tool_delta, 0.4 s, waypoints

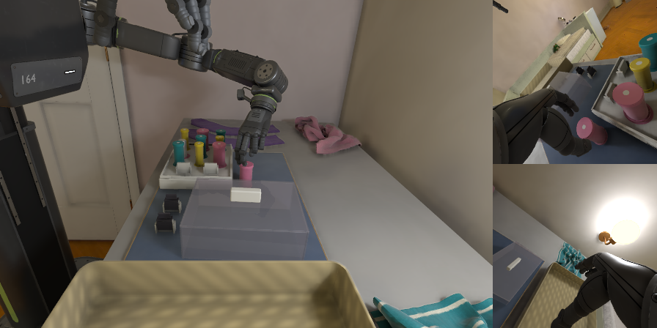R -91 9 285, 0 100 0, 99 0 -13, 81, tips 13 -10 103, 18 89 104, 3 90 105, -11 90 102, -24 88 86. L 15 272 607, -2 100 -3, 38 3 92, 48, tips 13 -9 104, 20 -70 105, 6 -70 105, -8 -34 56, -18 -33 50. Base. Camera 1143, 2 43 90, 100 -5 0

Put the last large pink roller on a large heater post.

L499500527501499500487t500493500i500507500m500507500r500500500l500500500 B500500500
